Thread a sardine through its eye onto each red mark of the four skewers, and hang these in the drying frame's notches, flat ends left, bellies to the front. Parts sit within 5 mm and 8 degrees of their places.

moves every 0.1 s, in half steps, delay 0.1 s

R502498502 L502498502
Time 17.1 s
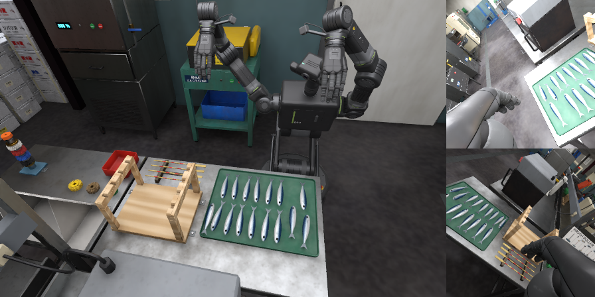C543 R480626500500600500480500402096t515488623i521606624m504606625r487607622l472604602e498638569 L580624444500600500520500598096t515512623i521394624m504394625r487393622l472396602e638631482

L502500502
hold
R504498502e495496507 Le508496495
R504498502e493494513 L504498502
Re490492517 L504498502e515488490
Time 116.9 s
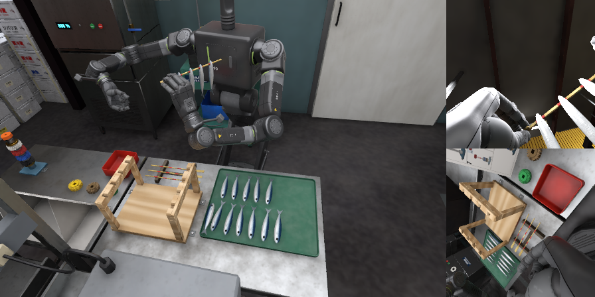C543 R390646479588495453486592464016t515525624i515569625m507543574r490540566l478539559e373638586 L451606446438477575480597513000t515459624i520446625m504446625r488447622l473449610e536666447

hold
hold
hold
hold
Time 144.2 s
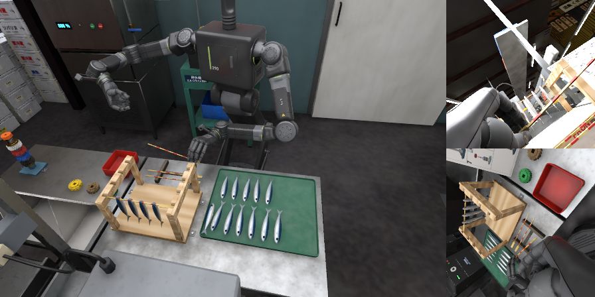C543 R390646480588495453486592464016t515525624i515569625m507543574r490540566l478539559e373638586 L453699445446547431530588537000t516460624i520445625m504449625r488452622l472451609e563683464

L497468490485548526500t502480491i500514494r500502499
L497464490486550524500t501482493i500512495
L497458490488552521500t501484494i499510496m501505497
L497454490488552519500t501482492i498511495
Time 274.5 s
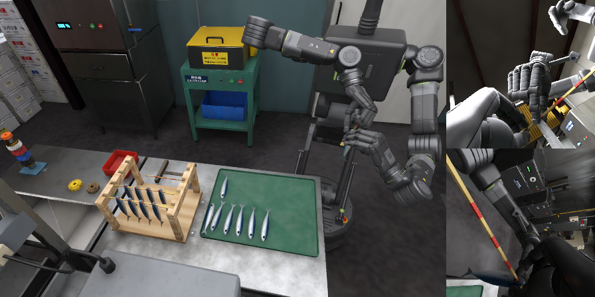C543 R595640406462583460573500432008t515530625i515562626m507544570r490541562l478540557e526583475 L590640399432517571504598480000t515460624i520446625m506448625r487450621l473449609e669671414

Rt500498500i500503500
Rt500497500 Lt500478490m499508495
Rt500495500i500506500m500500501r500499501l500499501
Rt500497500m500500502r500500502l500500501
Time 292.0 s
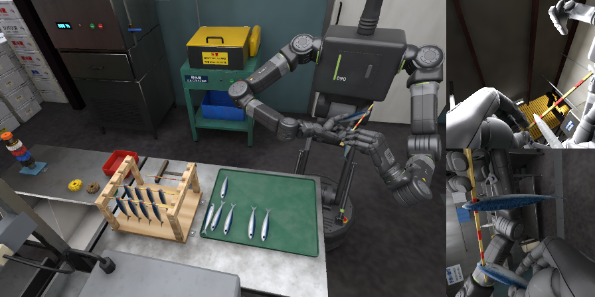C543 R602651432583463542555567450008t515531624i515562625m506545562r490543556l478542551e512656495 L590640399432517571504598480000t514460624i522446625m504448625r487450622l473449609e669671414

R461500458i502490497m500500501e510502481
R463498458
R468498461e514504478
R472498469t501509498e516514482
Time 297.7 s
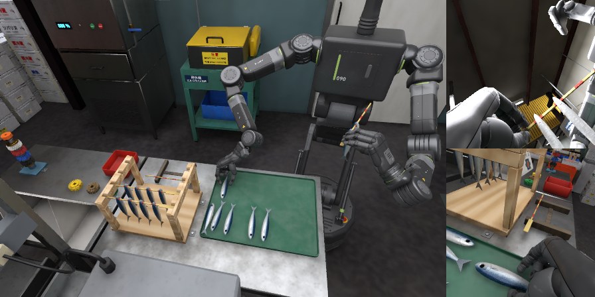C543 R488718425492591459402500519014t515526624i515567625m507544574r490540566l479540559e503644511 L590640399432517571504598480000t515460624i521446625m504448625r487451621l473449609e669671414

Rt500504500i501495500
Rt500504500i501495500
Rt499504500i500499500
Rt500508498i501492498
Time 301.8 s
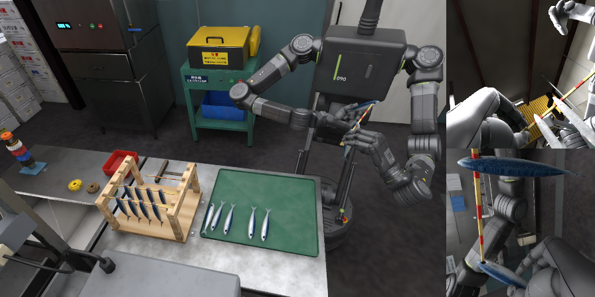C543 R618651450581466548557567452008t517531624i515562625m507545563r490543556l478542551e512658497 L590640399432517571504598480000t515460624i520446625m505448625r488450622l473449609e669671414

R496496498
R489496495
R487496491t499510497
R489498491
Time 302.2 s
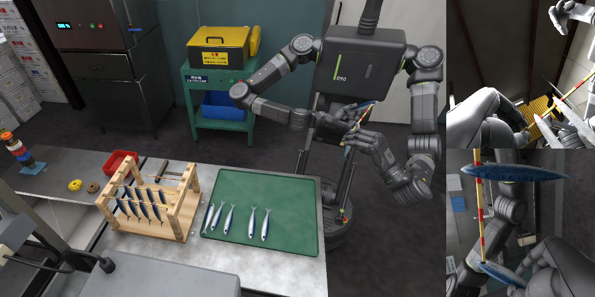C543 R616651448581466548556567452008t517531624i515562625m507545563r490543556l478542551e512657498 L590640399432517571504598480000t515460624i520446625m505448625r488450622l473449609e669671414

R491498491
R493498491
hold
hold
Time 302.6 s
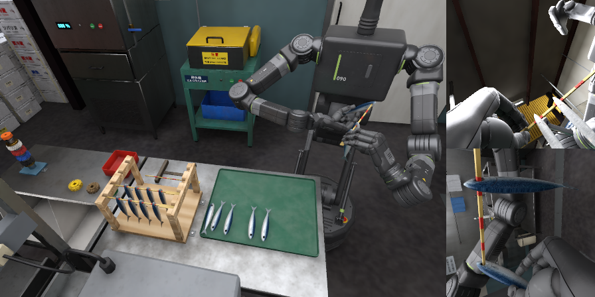C543 R614651446581466548556567452008t516531624i515562625m507545563r490543556l478542551e512657497 L590640399432517571504598480000t515460624i520446625m505448625r488450622l473449609e669671414

hold
R498500498
R493500491
R484500482
R477498472
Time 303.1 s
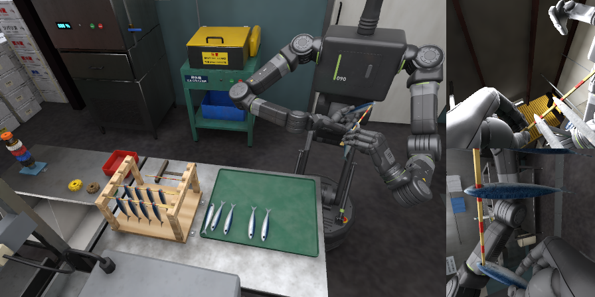C543 R612651444581466548556567452008t516531624i515562625m507545563r490543556l478542551e512657497 L590640399432517571504598480000t515460624i520446625m505448625r488450622l473449609e669671414

R470498465
R465500459502500498500e502492486
R463500456
R463500456
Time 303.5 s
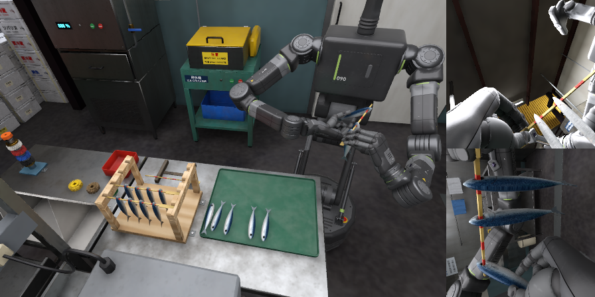C543 R605651436581465548557567452008t516531624i515562625m507545563r490543556l478542551e513656494 L590640399432517571504598480000t515460624i520446625m505448625r488450622l473449609e669671414

R468500461
R472500467
R480500478500502500500
R489498487
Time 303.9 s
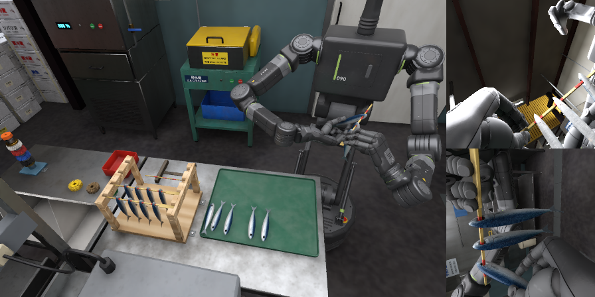C543 R599651429581465547557567452008t516531624i515562625m507545563r490543556l478542551e514656491 L590640399432517571504598480000t515460624i520446625m505448625r488450622l473449609e669671414

R495498494
hold
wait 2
Rt500505499i501495499
Rt499500500i500499500
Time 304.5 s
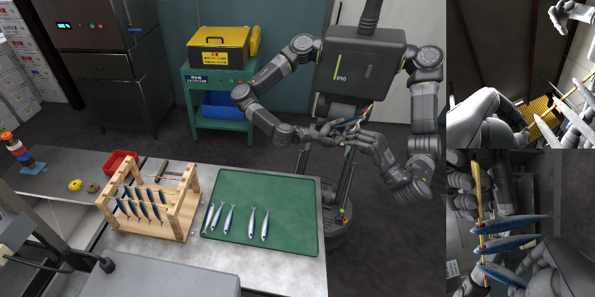C543 R598651428581465547557567452008t516531624i515562625m507545563r490543556l478542551e514656491 L590640399432517571504598480000t515460624i520446625m505448625r488450622l473449609e669671414

R502502502t500499500i500501500
R502510502t500498500i500501500
R502524502t500498500i500502500
R502540502t500498500i500503500
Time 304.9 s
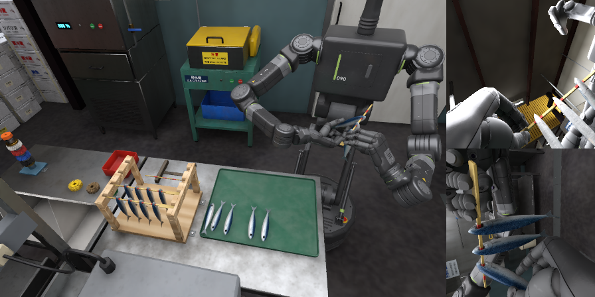C543 R598653428581465547557567452011t516528624i515564626m507545563r490543556l478542551e515657491 L590640399432517571504598480000t515460624i520446625m505448625r488450622l473449609e669671414

R502556502t501497500i500504500
R500568502t501498500i500502500 Lt501478490r500503498
R494572497503502506500t500499500i500502500m500500501e508516501
R485566488503508514500m500499505r500500503l500500503
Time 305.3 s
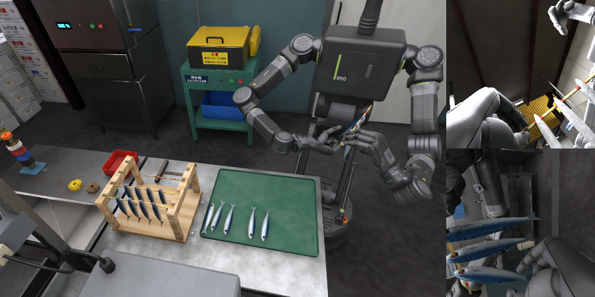C543 R598665428581465547557567452015t517526624i515567626m507545563r490543556l478542551e517661492 L590640399432517571504598480000t515460624i520446625m505448625r487450621l473449609e669671414

R469554473505514524500t499499500m500499506r500498506l500499504 Lr500502499
R454544461506520536500m499500506r500499504l501497504
R442536452507526544500t499499500m499500503r500498505l501498504
R436530447507530548500m500500502r500499504l500500503
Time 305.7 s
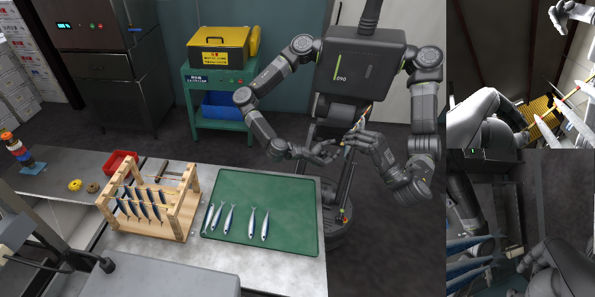C543 R591676422591479537538578450016t516525624i515569626m506544569r490542561l479540555e514657492 L590640399432517571504598480000t515460624i520446625m505448625r487450621l473449609e669671414

R434526445507532549500m500500502r500498503l500500503
R431526443508534551500m500500502r500500502e477436490
R436526447508534551500m500500502r500500502
R436526447508534551500m500500502l500500501
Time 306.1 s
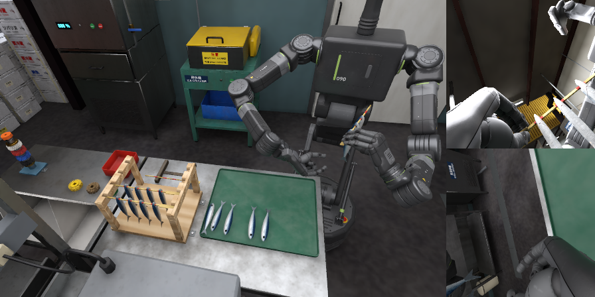C543 R578684410598510515499587451016t515525624i515569626m506544571r490540565l479539559e509645491 L590640399432517571504598480000t515460624i520446625m505448625r487450621l473449609e669671414

R438526448507534549500m500500502
R438526448507534549500m500500502
R438526450507534549500m500500502
R441526452505536550500
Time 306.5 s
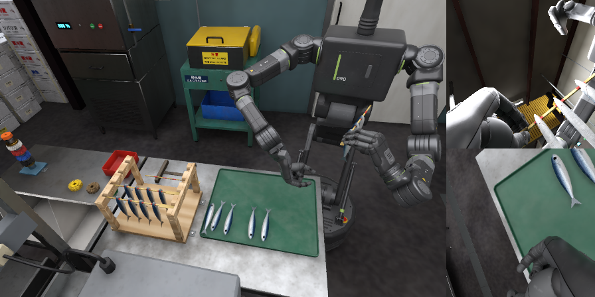C543 R564691399591542495459582461016t515525624i515569626m506544573r490540566l478539559e509636486 L590640399432517571504598480000t515460624i520446625m505448625r487450621l473449609e669671414

R443528456503536550500
R443528458503536550500
R445526460503536550500e529468451
R446526462503538550500
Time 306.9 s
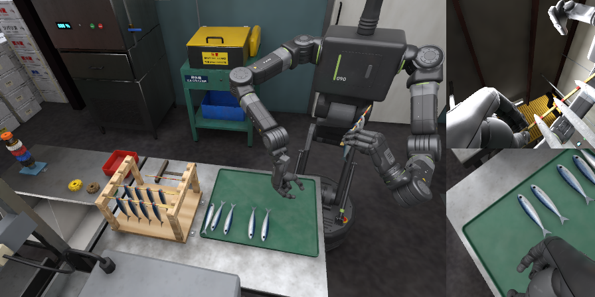C543 R551698389568570477427564477016t515525624i515569626m506544574r490540566l478539559e513630478 L590640399432517571504598480000t515460624i520446625m505448625r487450621l473449609e669671414

R448526463501538550500
R450528467499538548500
R451528473499538548500
R453528477497538549500
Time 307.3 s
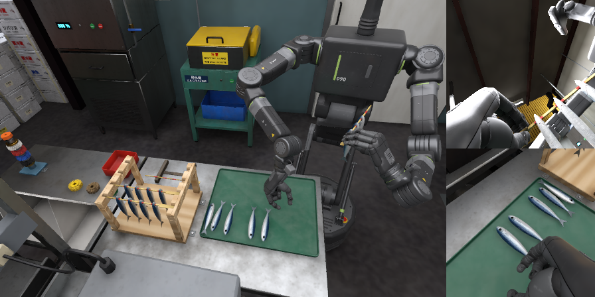C543 R539704381534587464407537499016t515525624i515569626m506544574r490540566l478539559e521628468 L590640399432517571504598480000t515460624i520446625m505448625r487450621l473449609e669671414

R458526482497534549500
R464524488497530543500
R473518493497524532500
R483512496498518522500
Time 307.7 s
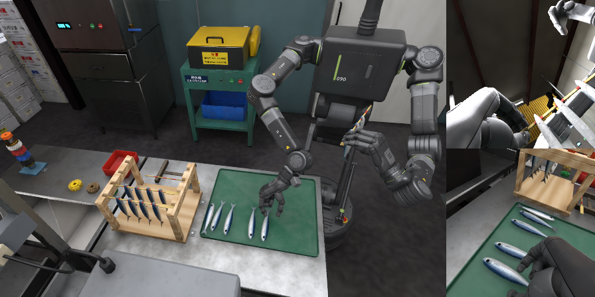C543 R528709377498591459402507520016t515525624i515569626m506544574r490540566l478539559e532633459 L590640398432517571504598480000t515460624i520446625m505448625r487450621l473449609e669671414

R492506499499510512500
R498502502
hold
hold
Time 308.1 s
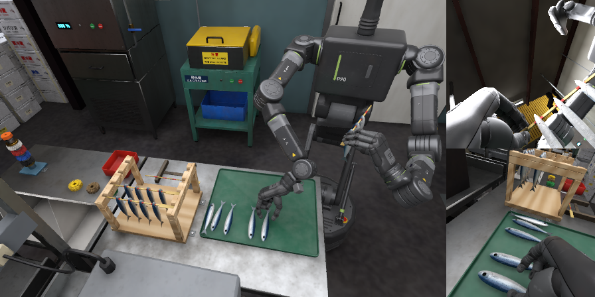C543 R526710376489591459404500526016t515525624i515569626m506544574r490540566l478539559e534634457 L590640398432517571504598480000t515460624i520446625m505448625r487450621l473449609e669671414

hold
R500508502
R500518502
R500530502
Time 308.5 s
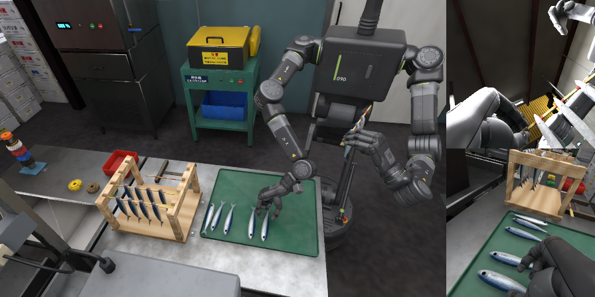C543 R526712377489591459403500526016t515525624i515569626m506544574r490540566l478539559e535635457 L590640399432517571504598480000t515460624i520446625m505448625r487450621l473449609e669671414

R500534504
R500528504
R500518502t500502500i500496500
R500506502t500505500i500494500
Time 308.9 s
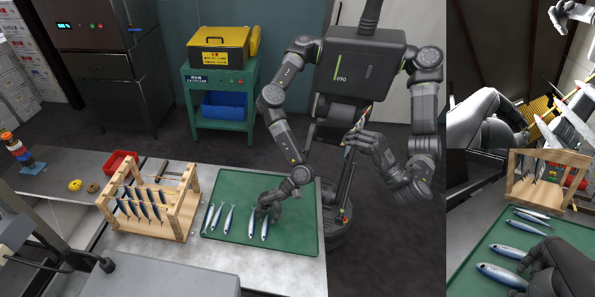C543 R526718377489591459403500526016t515525624i515568626m506544574r490540566l478539559e537639457 L590640398432517571504598480000t515460624i520446625m505448625r487450621l473449609e669671414

Ri500494500
Rt499504500i500493500
Rt499501500i500495500
Rt500507498i501491497m500500499r500500499
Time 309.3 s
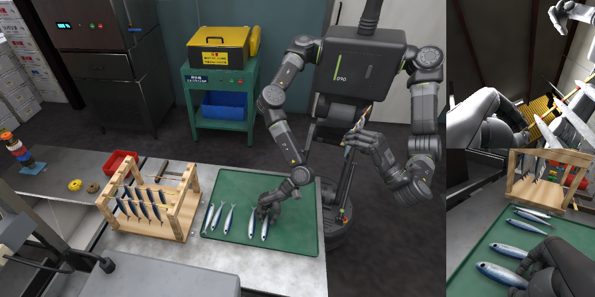C543 R526718377489591459403500526010t515528625i515562626m506544574r490540566l478539559e537640457 L590640399432517571504598480000t515460624i520446625m505448625r487450621l473449609e669671414

R502500502t502516495i503484494m500500497r500500497l501500497
Rt503524492i504479491
R500498502t502516495i503486495m500500497r500500497
R500492502t501509497i501492497m500500497r500500497l501500498
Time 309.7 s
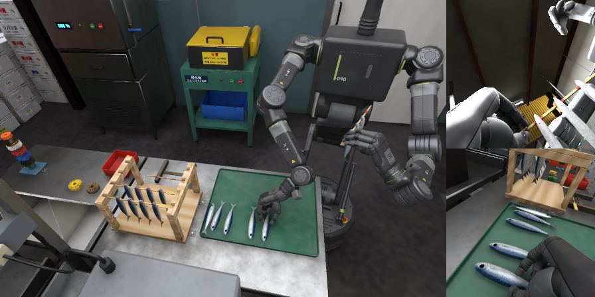C543 R526719377489591459403500526007t515530624i516560625m506544571r490540563l479539557e537640457 L590640398432517571504598480000t515460624i520446625m505448625r487450621l473449609e669671414

R500484502m500500497l501500498 Lt502478491m500509495
R505470508502496496500t501509498m500500497r500500497l500500498
R512460515503492488500m500500497r500500497l500500498
R523454526504484477500
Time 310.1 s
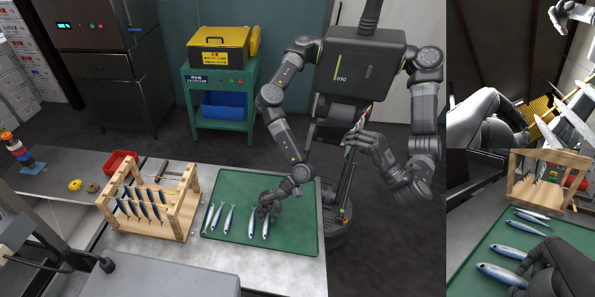C543 R527714378493591460403503524008t515530624i516561625m507544568r491540560l479540554e533636459 L590640398432517571504598480000t515460624i520446625m505448625r487450621l473449609e669671414

R532454537505476467500m500500497r500501497l500501498e433456546
R542454550504470459500t501512497i501489497m500500497l500501498e422458563
R549454559505466453500t502514496i502487496r499501498e425466568
R558454568503462449500t502516495i503485495m500501498r499501499l500501499e424476583
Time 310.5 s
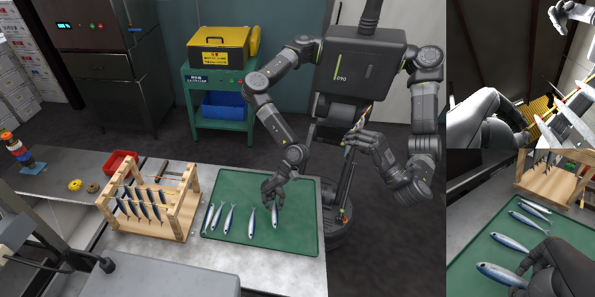C543 R536706387523590464404527506007t516530624i515561625m507544564r490541557l479540552e519629470 L590640399432517571504598480000t515460624i520446625m505448625r487450621l473449609e669671414

R560452572501460450500t502518494i503482493m500501498e434484582
R563452578501460450500t502520493i503480492r500502499l500501499e439492589
R565452581499460450500t502520493i503479492e451498584
R570452585497462450500
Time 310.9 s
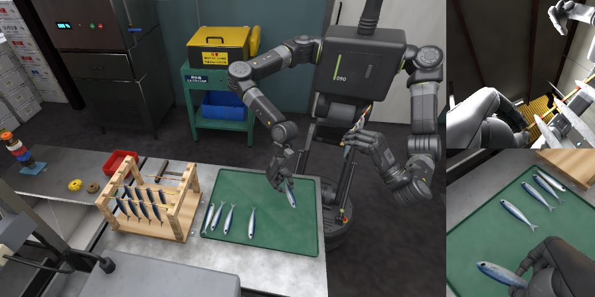C543 R550696402560576475420558482007t516531624i516561625m507545563r490543556l478542551e507626487 L590640399432517571504598480000t515460624i520446625m505448625r487450621l473449609e669671414

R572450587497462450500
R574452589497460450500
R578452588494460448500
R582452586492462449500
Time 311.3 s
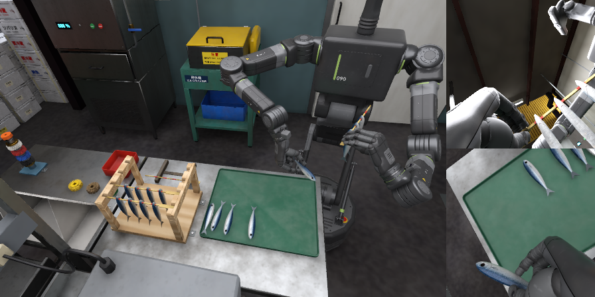C543 R566686419586550492451579463007t516531624i516561625m507545562r490543556l478542551e502629502 L590640399432517571504598480000t515460624i520446625m505448625r487450621l473449609e669671414

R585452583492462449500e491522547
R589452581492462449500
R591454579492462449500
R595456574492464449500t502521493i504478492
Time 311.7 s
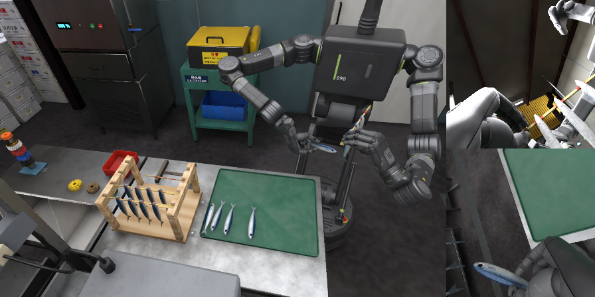C543 R583675436597519513490586450006t516531624i516560625m507545562r490543556l478542551e500634510 L590640399432517571504598480000t515460624i520446625m505448625r487450621l473449609e669671414

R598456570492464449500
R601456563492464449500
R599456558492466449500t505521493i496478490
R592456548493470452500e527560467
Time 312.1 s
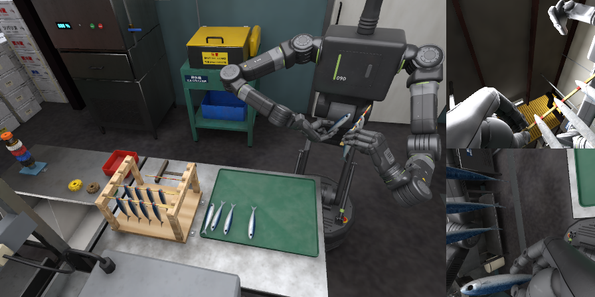C543 R603666449592487536532579448003t511533623i525558626m507545562r490543556l478542551e504645508 L590640399432517571504598480000t515460624i520446625m505448625r487450621l473449609e669671414

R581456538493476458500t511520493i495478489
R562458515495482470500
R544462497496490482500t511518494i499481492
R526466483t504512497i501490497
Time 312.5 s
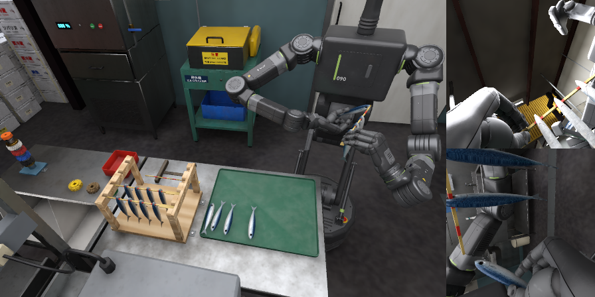C543 R615657453582469549555568451006t521531624i516559625m507545562r490543556l478542551e509653500 L590640399432517571504598480000t515460624i520446625m505448625r487450621l473449609e669671414

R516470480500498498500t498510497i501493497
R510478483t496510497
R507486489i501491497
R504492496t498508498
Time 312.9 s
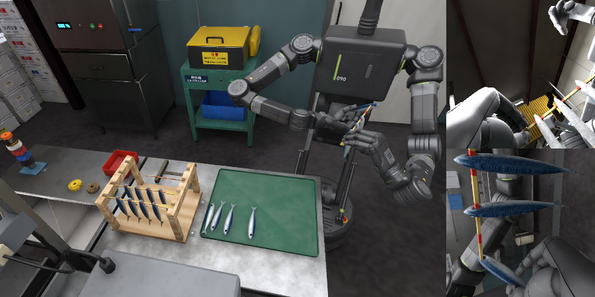C543 R617652450581468550556567451006t519532624i515561625m507545562r490543556l478542551e510653496 L590640399432517571504598480000t515460624i520446625m505448625r487450621l473449609e669671414

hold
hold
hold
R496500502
